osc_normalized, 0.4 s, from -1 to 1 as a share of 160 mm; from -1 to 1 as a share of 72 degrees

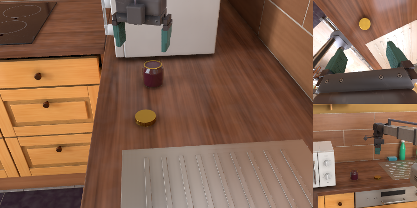R 682 223 1148, 0 0 -100, 94 -34 -1, 94. Camera 672 -402 1431, 5 80 -59, 100 -7 -1

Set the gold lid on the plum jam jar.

[0.000, 0.000, -0.074, 0.000, 0.000, 0.000, -1.00]
